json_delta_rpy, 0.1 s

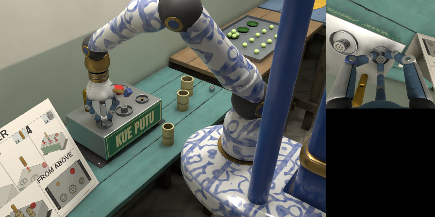R 466 183 877, 0 0 -100, 15 99 0, 22, tips 0 -19 146, 17 9 146, -16 9 146. Base. Camera -276 788 1573, 52 -63 -57, -77 -63 0

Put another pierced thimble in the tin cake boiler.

{"arm": {"grip": 0.18, "thumb": {"thumb_x": 0.0, "thumb_y": -1.4, "thumb_z": 0.1}}}
